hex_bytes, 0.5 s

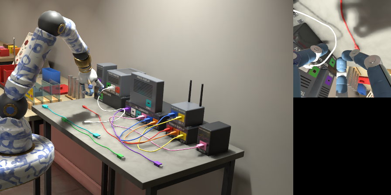R -234 541 1881, 15 87 47, -97 3 25, 17, tips 0 -35 146, 8 4 145, -6 2 145. Base. Camera 653, 2 28 96, 100 -6 0

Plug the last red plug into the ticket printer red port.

74BAC779B5CB7E9401E7D800800800800800800800800800800800800
